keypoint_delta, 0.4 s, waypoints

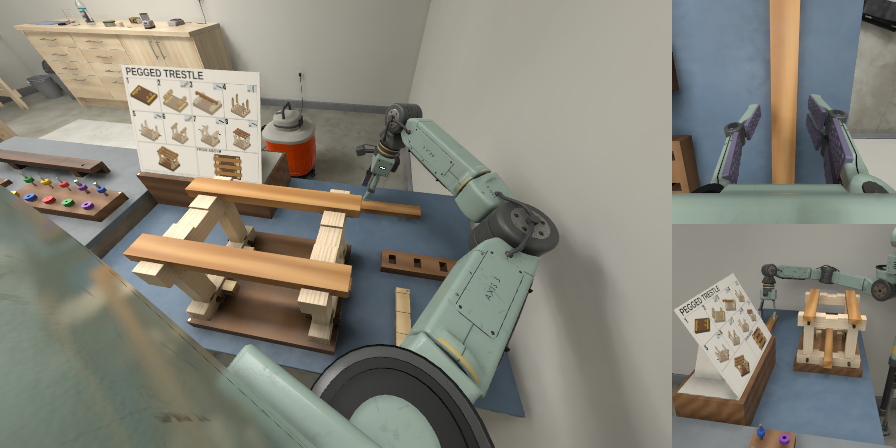R 108 485 580, -25 97 4, 17 0 99, 60. Base. Head 31 49. Camera 575, 0 75 66, 100 0 0

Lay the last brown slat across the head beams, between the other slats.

R500557500 B500500500
